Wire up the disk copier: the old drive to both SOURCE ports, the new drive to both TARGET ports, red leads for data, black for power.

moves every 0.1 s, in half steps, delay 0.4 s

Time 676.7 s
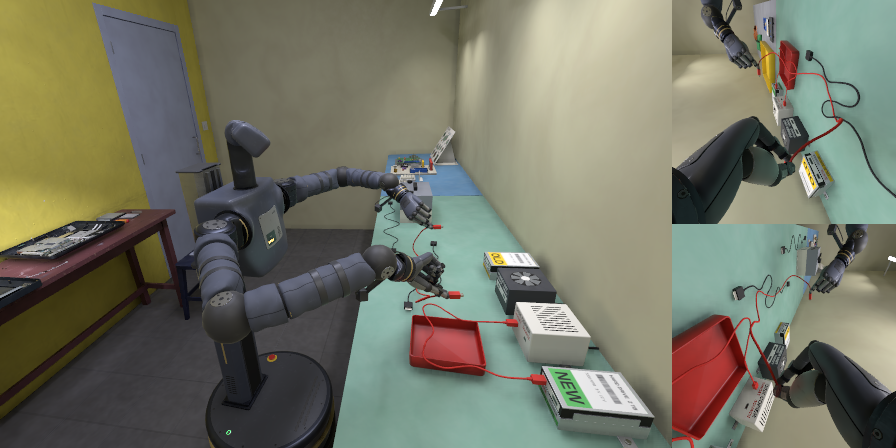C522 R557616422578562487517499599000t515538626i516552626m506544567r490542559l479541554e444594378 L574615525578562487516501599000t515464625i517448626m506457568r490458560l479460554e499590621

hold
R500500500 B509500500
B523500500
B537500500
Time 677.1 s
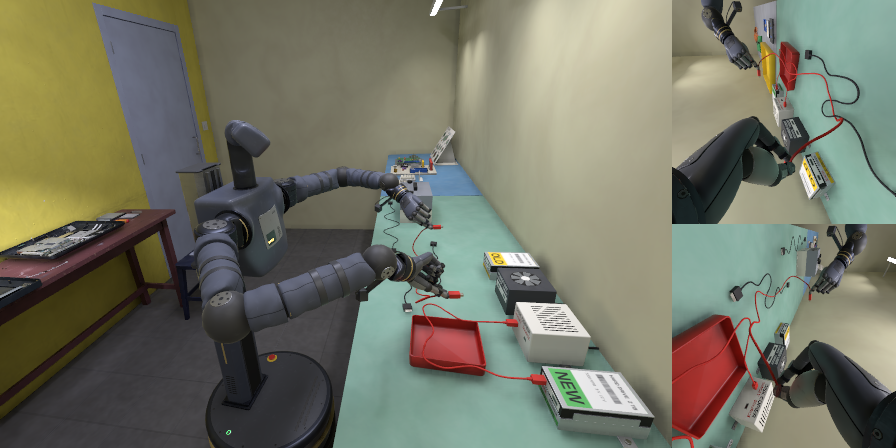C522 R557615422578562487517500599000t515538626i516552626m506544567r490542559l479541554e444594378 L574615525578562487516501599000t515464625i517448626m506457568r490458560l479460554e499590621

B542500500
B538500500
B524500500
hold
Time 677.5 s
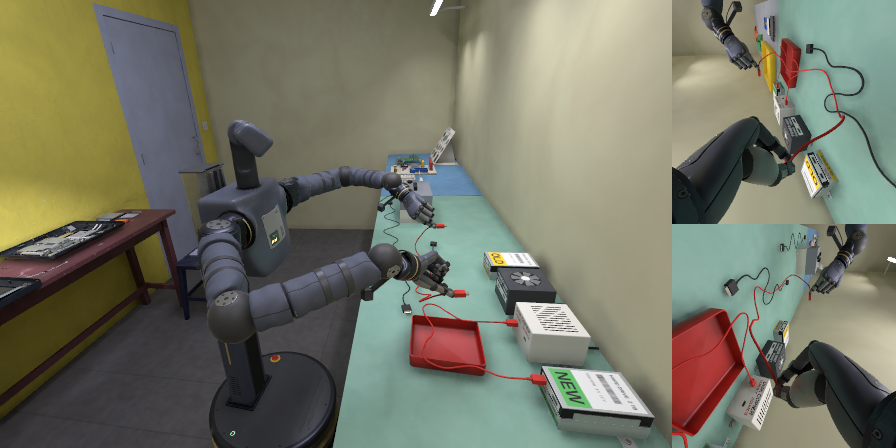C522 R565615420578561487517500599000t515538626i516552626m506544567r490542559l479541554e453594375 L582615523578561487516501599000t515464625i517448626m506457568r490458560l479460554e508590619

L488490503
hold
hold
hold
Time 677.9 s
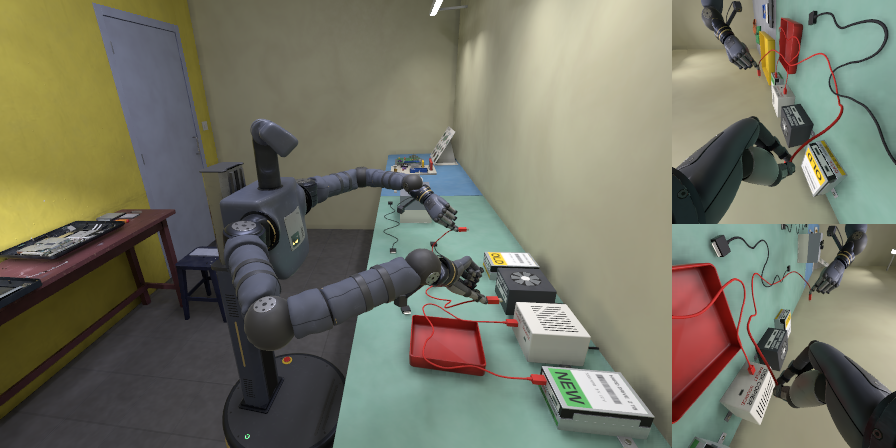C522 R578617417577562487517500599000t515538626i516552626m506544567r490542559l479541554e463594373 L595617520577562487516501599000t515464625i517448626m506457568r490458560l479460554e518590616

hold
hold
hold
hold
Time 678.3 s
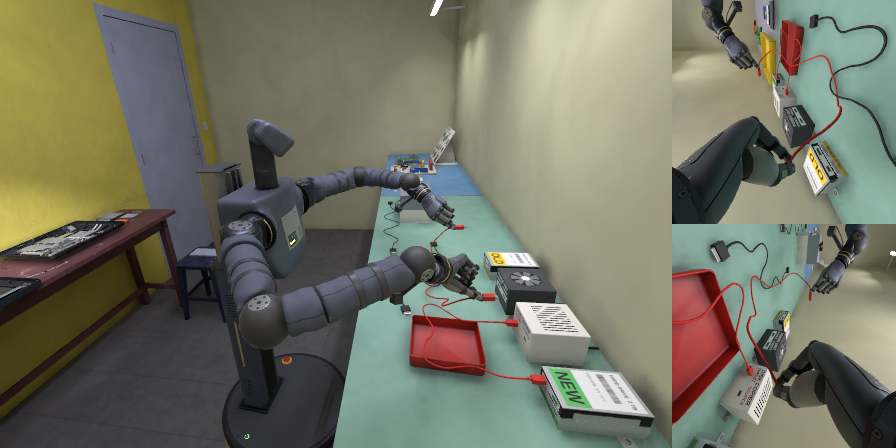C522 R576615417578562487517500599000t515538626i516552626m506544567r490542559l479541554e463594373 L593615520578562487516501599000t515464625i517448626m506457568r490458560l479460554e518590616

hold
R504512498 L510514498
R506522499 L518528497
R511536500 L528544495
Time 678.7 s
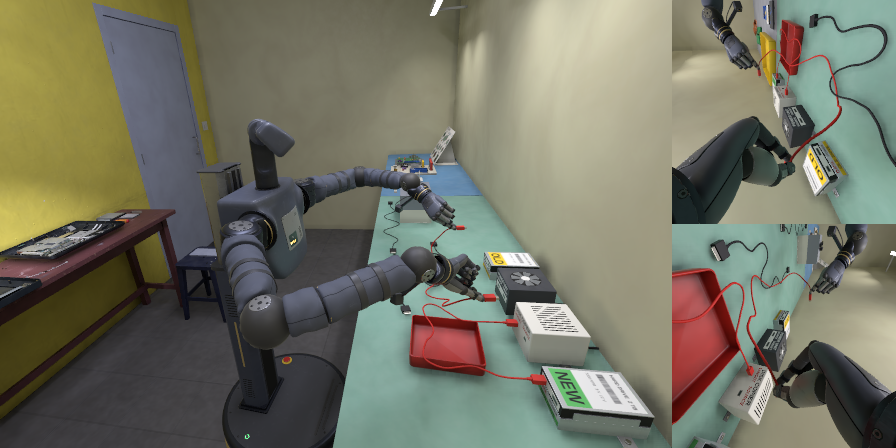C522 R576615417578562487517500599000t515538626i516552626m506544567r490542559l479541554e463594373 L593615520578562487516501599000t515464625i517448626m506457568r490458560l479460554e518590616

R514544498 L534556494
R514544496 L534560494502500499500
R512538497 L529554496
R508530499 L519542498
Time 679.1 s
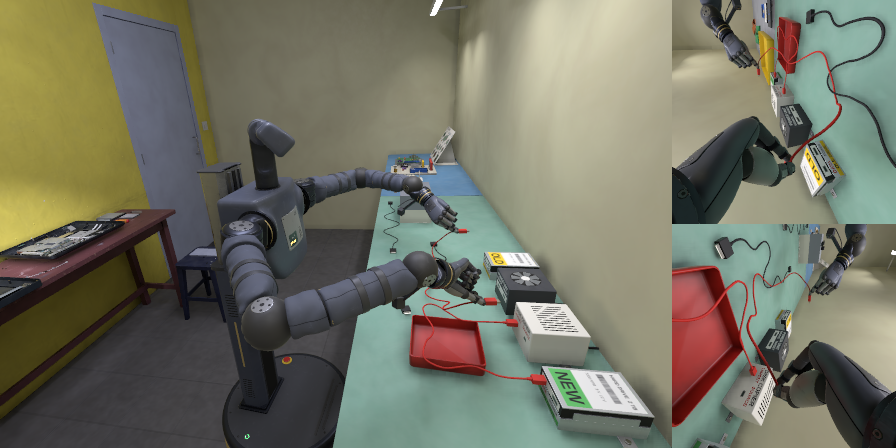C522 R577619417578562487517500599000t515538626i516552626m506544567r490542559l479541554e464595373 L596619519578562487516501599000t515464625i517448626m506457568r490458560l479460554e519591615

R504522500498498501500 L508530499
R502510499 L502516499
hold
L500500500
